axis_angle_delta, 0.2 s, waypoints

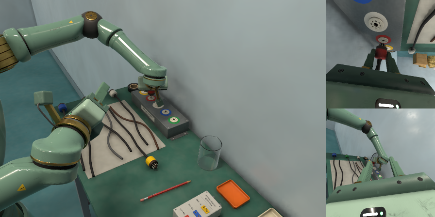R 483 180 1189, -28 96 0, 68 20 70, 48. L 419 612 950, -35 62 -70, -87 -50 0, 30. Camera 822 -233 1525, -31 75 -58, 92 40 3

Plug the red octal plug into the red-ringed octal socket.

right position: 0.0 0.0 0.0
left position: 0.0 0.0 -0.8; rotation: -0.19 0.89 0.43 0.5; gripper: 0.0
